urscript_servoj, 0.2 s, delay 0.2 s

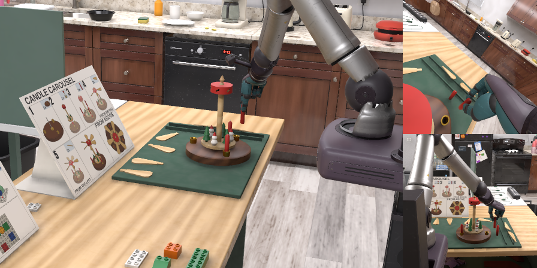R joints 4 40 -40 111 100 6 -56, 469 -329 148, 15 2 -99, 37 -93 4, 2, tips 15 33 124, 16 57 126, 7 44 63, -10 41 57, -21 40 52. Torso joints 779. Base. Camera -16 1450 689, 31 -89 -33, -94 -35 4
servoj([0.0631, 0.6992, -0.7048, 1.9397, 1.7496, 0.1089, -0.9690])
rq_move(248)
set_thumb([0.015, 0.033, 0.124])
set_index([0.016, 0.057, 0.126])
set_middle([0.007, 0.044, 0.063])
set_ring([-0.010, 0.041, 0.057])
set_little([-0.021, 0.040, 0.052])
set_torso([0.779])
set_base([0.000, 0.000, 0.0000])

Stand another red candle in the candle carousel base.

servoj([0.0280, 0.7201, -0.7928, 1.9826, 1.8616, 0.4329, -1.3547])
rq_move(255)
set_thumb([0.016, 0.041, 0.122])
set_index([0.017, 0.049, 0.122])
set_middle([0.007, 0.045, 0.062])
set_ring([-0.010, 0.044, 0.055])
set_little([-0.021, 0.041, 0.051])
set_torso([0.778])
